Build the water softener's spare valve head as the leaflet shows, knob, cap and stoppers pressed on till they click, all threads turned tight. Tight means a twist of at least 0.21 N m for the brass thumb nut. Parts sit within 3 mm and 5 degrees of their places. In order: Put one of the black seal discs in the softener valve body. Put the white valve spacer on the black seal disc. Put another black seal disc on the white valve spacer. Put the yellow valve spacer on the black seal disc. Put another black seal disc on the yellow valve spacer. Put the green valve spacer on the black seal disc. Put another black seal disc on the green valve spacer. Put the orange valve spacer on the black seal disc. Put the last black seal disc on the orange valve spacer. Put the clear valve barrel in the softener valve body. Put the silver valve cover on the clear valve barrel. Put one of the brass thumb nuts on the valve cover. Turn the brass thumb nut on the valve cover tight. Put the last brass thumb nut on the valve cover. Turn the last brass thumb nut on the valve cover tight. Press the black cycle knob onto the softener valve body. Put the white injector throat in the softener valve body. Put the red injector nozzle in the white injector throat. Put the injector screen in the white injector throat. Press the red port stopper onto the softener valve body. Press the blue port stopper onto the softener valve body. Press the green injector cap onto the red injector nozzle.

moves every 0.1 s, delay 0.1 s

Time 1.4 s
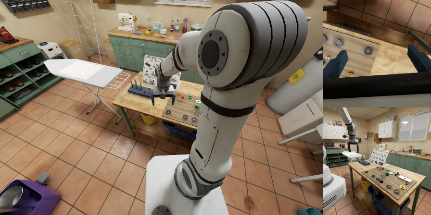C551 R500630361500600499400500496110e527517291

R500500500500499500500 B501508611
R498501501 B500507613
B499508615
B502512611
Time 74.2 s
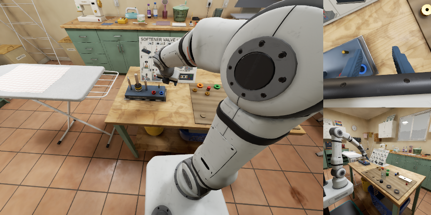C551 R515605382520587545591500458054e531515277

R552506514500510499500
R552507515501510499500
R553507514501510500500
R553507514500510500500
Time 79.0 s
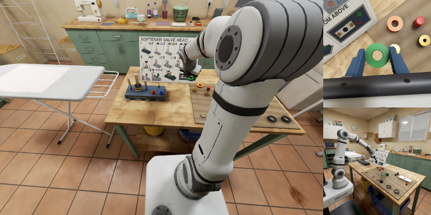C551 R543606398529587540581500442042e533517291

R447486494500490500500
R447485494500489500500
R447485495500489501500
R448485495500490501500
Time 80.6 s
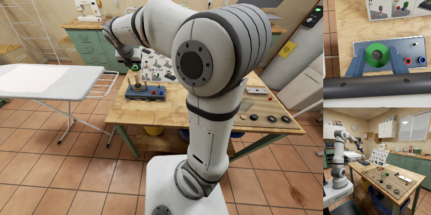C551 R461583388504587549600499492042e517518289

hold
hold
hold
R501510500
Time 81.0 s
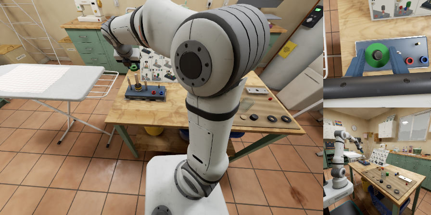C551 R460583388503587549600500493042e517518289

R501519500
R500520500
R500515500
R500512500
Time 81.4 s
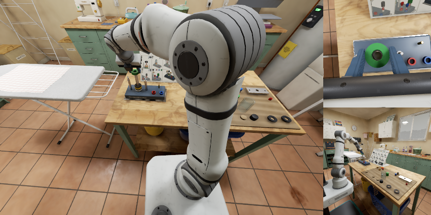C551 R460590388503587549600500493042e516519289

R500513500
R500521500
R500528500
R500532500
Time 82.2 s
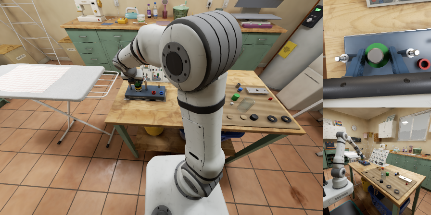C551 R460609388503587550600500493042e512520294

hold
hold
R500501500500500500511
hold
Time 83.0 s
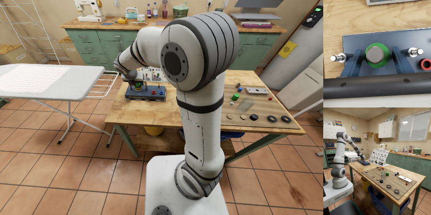C551 R460611388503587550600500493053e512521294

R500494496
R499485488
R500475479
R502467473
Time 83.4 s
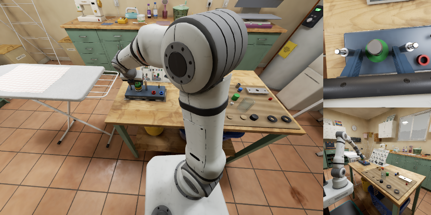C551 R460607385503587550600500493053e513520292

R515471474500503500500
R535484480499509500500
R550496488499512500500
R556501492500511499500
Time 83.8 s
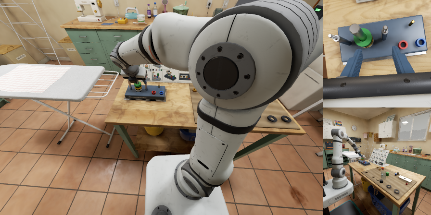C551 R470597375507587549599501485053e522516281

R557503492500511499500
R557503492500514500500
R557502491500515500500
R557501490500514499500
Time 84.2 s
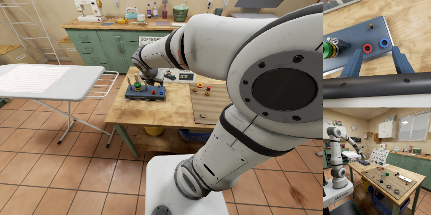C551 R494599372516587547594501467053e531514272

R558501490499513499500
R558502491499513499500
R558502490500513499500
R557501490500513499500
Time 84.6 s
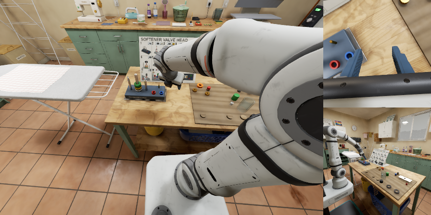C551 R519599368525587543586500449053e536514263

R557501490500513500500
R557501490500513499500
R558501489500512499500
R558501489500512499500
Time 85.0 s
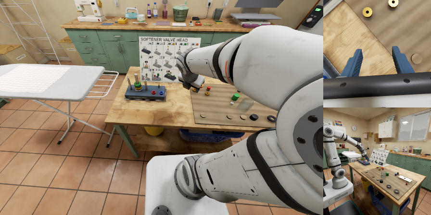C551 R543600363532587537575500434053e536515256

R557501489500513499500
R557501488500513499500
R557501487500513499500
R557501486500513499500
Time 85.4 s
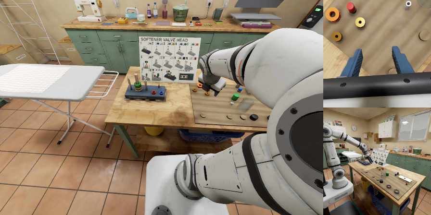C551 R567601358538587531562501421053e533515255

R557501486500512499500
R557501486500512499500
R557501486500513499500
R557501486499513499500
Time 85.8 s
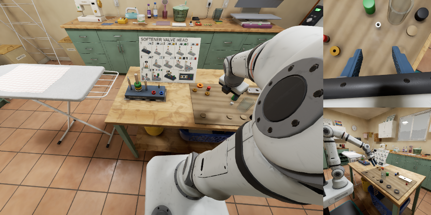C551 R591601352543587524546501411053e531515259

R557502486499513499500
R557502486500513499500
R556503485500514499500
R555505485500516499500
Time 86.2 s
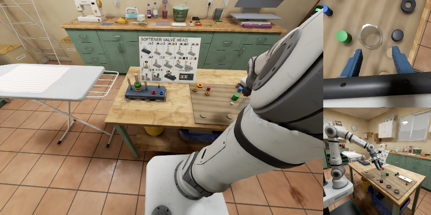C551 R615602346547587514529500404053e535514268

R554508485500515499500
R554512485500512499500
R552517484500510499500
R549521485499510499500
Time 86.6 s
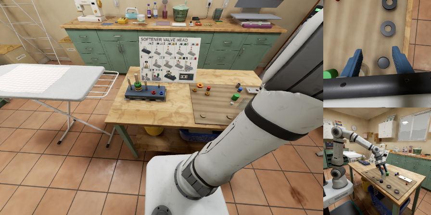C551 R638606339549587505509500400053e546516278

R541520487499509499500
R531516490500507500500
R519510494500504500500
R509505497500502499500
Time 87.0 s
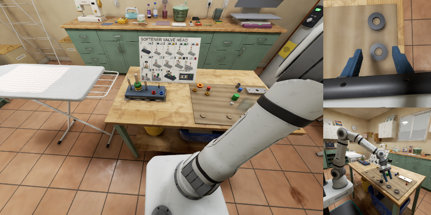C551 R653614334549587499497500400053e558519285

hold
hold
hold
R500508501
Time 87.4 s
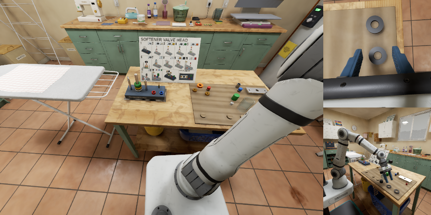C551 R654614334550587498496500400053e560519286

R500516501
R500524501
R499526501
R499523500
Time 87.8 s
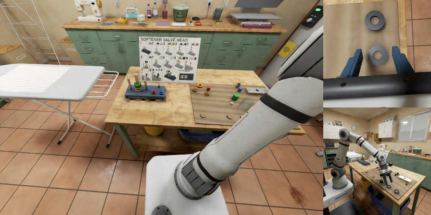C551 R654622334550587498496500400053e563521288

R500517500
R500509500
R500503500
hold
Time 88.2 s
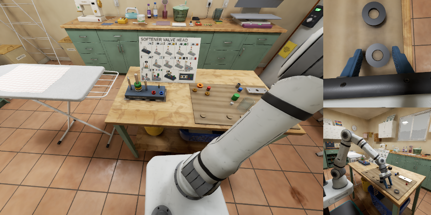C551 R654628334550587498496500400053e566522290

hold
R500500500500500500460
R500500500500500500460
R500500500500500500460
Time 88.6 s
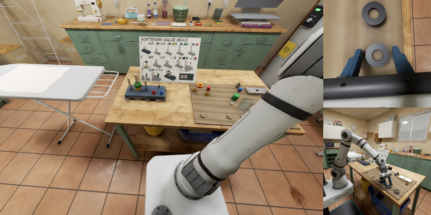C551 R654628334550587498496500400053e566522290

R500499500500500500460
R500499500500500500460
R500500500500500500490
R500498500500500500490
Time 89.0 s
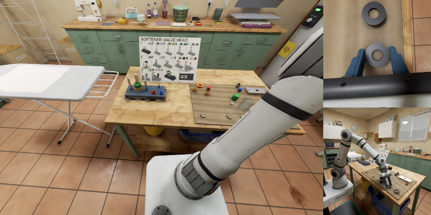C551 R654628334550587498496500400043e566522290

R499488500500500500490
R496476501500499500500
R485467504500496500500
R474463508500494500500
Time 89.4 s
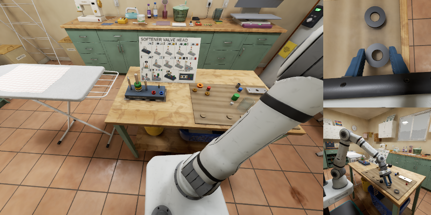C551 R653621335550587499497500400043e563521289

R464463510500492500500
R460466512500492501500
R456470513500492501500
R453476514500492501500
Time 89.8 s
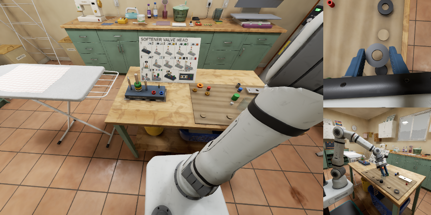C551 R637606339550587504509500400043e549516280

R450482515500489500500
R448488516500485500500
R446492516500485501500
R446494516500487501500
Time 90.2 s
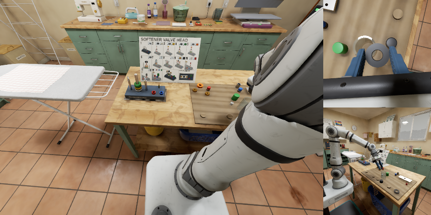C551 R616599345549586513527500404043e537514270

R446496516500487501500
R446497516500487501500
R446496517500488501500
R445496517500488501500
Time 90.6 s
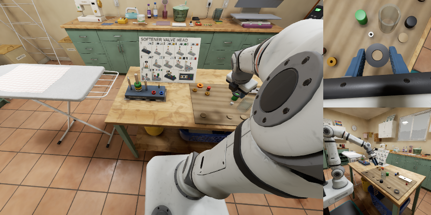C551 R592597352545586522544500410043e531515260

R445496516500487501500
R445496516500487501500
R445497516500488501500
R445497517500487501500
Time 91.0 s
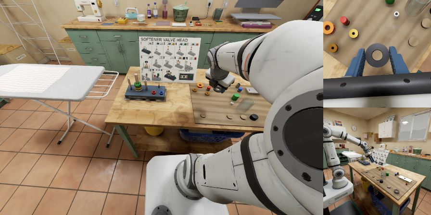C551 R569595359540587529560499420043e532515254

R445496516500487501500
R445496516500487501500
R445496517500488501500
R445496517500488501500
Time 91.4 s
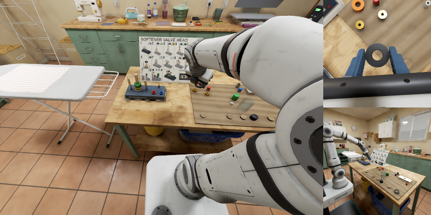C551 R546593365534587536574499432043e535515255

R445497516500487501500
R445496516500487501500
R445496516500487500500
R444496516500487500500
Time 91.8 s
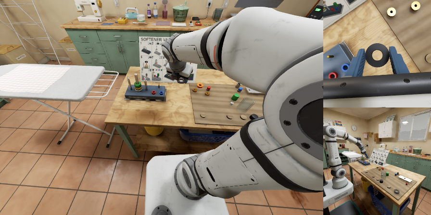C551 R522591372527587542585500447043e536514262

R444496516500487501500
R444497516500487501500
R445497516500485501500
R446495516500484501500
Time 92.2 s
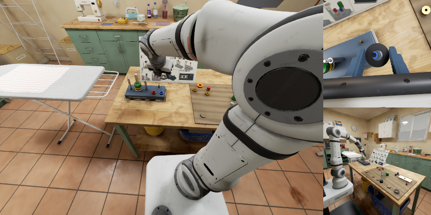C551 R499589378518587546593499464043e532514271

R446494515501487501500
R445494515501490500500
R446493515500490500500
R451493514500490501500
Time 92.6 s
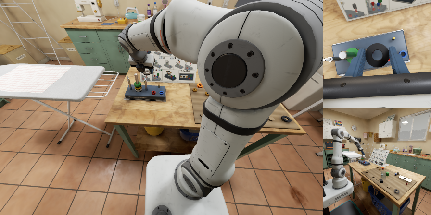C551 R475586384510587549598499482043e525516281

R462494511500492501500
R474495507500495500500
R486497504500497500500
R494499502
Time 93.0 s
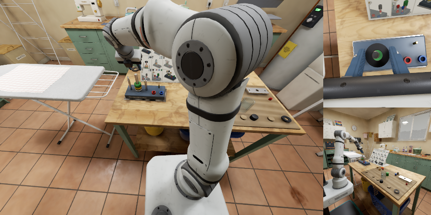C551 R461584388504587549600499492043e517518288

hold
hold
hold
R501508499
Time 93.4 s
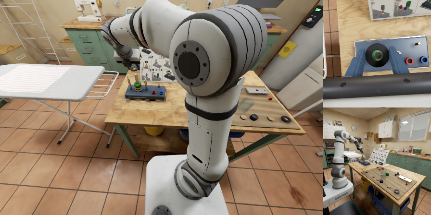C551 R460584388504587549600500493043e516518289

R501517499
R500518500
R500514500
R500511500
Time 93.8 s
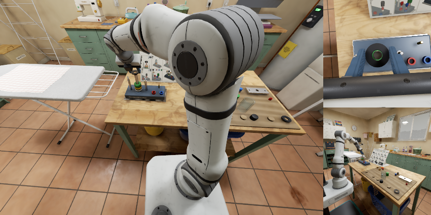C551 R460590388504587549600500493043e516519290

R500510500
R500515500
R500520500
R500525500
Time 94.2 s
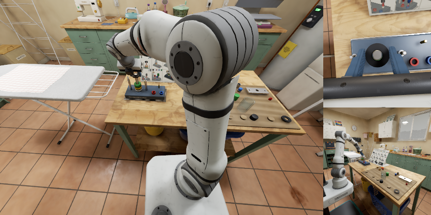C551 R460596388504587549600500493043e515519291

R501528500
R500525500
R500518500
R500509499
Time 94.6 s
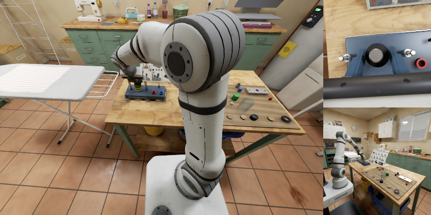C551 R460607388504587549600499492043e513520293

hold
R500501499500499500500
hold
hold
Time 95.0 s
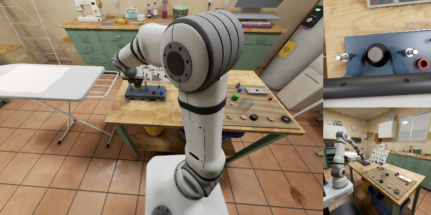C551 R460608388503587550600500493043e513520293

R500501500499501500511
hold
R500501500500500500500
hold
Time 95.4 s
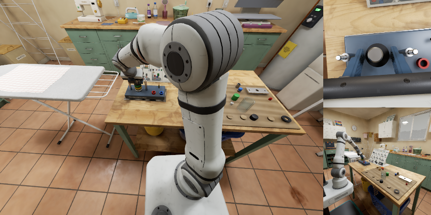C551 R460608388503587549600500493052e513520294

R500498499
R500490492
R500480484
R502470476
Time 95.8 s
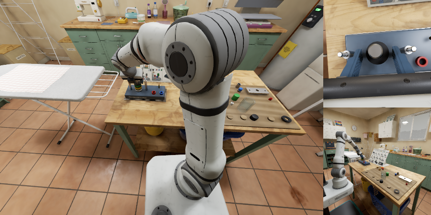C551 R460605386503587550600500493054e513520292

R506466475
R524474487500503500500
R543486502500507500500
R553497513499508500500
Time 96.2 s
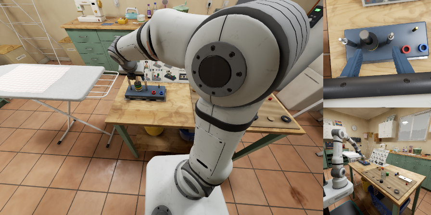C551 R465594379504587550600500491054e521516283

R554503516499507499500
R554508517500507499500
R554511517500508500500
R553513517500508500500
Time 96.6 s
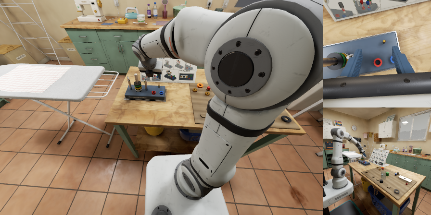C551 R490596385510587548598500479054e527515280

R552515517501507499500
R553516517501507499500
R553515516500507499500
R553515516500507499500
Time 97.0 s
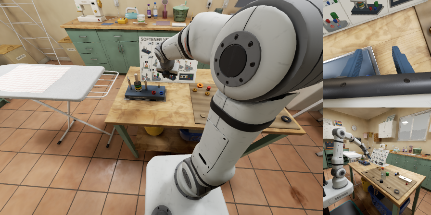C551 R513602393515587547595501469054e529516283

R553515517500507499500
R553514517500507500500
R553515517500508500500
R553514516500508499500
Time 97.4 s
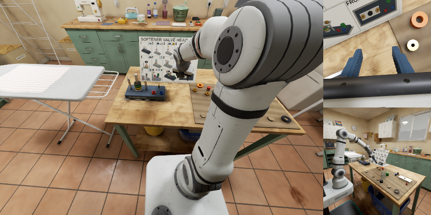C551 R536608400520587545591501459054e532517289

R552513517501507499500
R552512516501507499500
R549511515500506500500
R539509513500505500500
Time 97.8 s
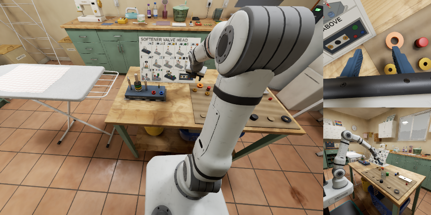C551 R558614407525587543586500449054e536519298

R528506509500504499500
R514503504
hold
hold
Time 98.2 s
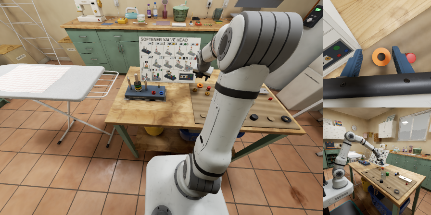C551 R568616410527587541584500446054e540522304

hold
R501508497
R503516494
R503523494
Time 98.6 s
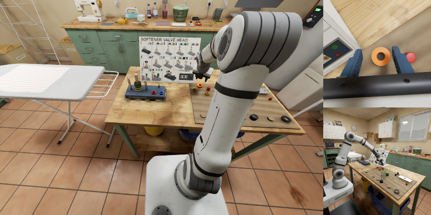C551 R568618409527587541584500446054e540522305

R502525496
R501523499
R500518500
R499510500
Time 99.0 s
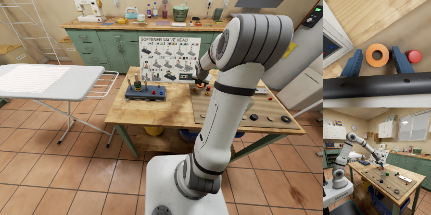C551 R569628408527587541584500446054e541523308

hold
R500501499
R500501499500500500500
hold
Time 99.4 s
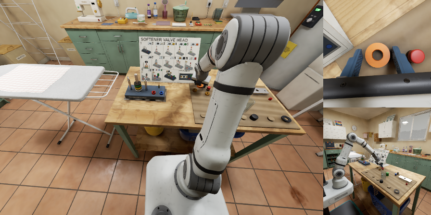C551 R569629408527587542584500445054e541524309

hold
R500501499499500500460
R500501499499500500460
R500501500499500500460
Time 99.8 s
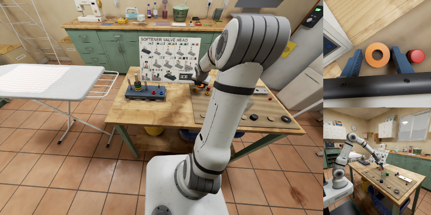C551 R569629408527587542584500445049e541524309

R501501499500500500460
R501499499500500500490
R500490499499500500490
R496479500500499500490
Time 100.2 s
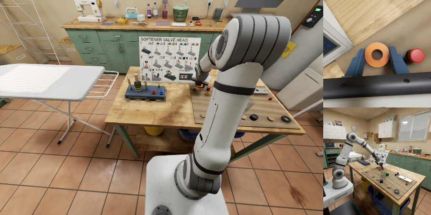C551 R569629407527587542584500445043e541524309

R481474497500497500500
R466475494500496500500
R456478493500495500500
R452480492500494500500
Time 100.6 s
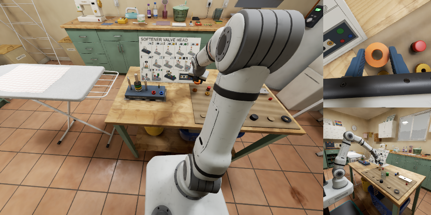C551 R559619406525587543586500449043e538521302

R451482492500493500500
R450482491500493500500
R450482491500493501500
R451482492500493501500
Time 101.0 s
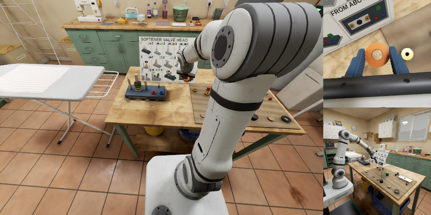C551 R538611402521587545591500458043e533518294

R451483492500493500500
R450482492500493500500
R450482491499493501500
R451482491499493501500
